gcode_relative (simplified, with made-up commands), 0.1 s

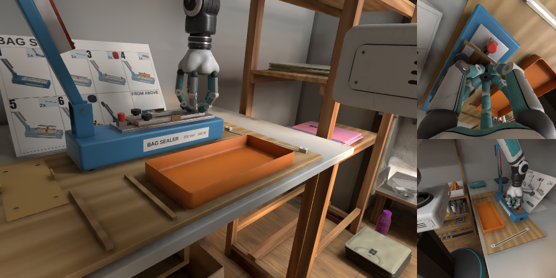R 579 83 113, 0 0 -100, -97 23 0, 19, tips 0 -19 146, 17 -5 145, 9 14 145, -11 14 146, -18 -6 146. Base. Camera 33 494 264, 72 -61 -33, -63 -78 6

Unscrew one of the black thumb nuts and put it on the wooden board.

G91 G1 X0.0 Y0.0 Z0.0 A0.0 B0.0 C0.7 S20.0
M100 (thumb) 0.0 -0.9 0.5
M100 (middle) 1.4 0.4 0.2
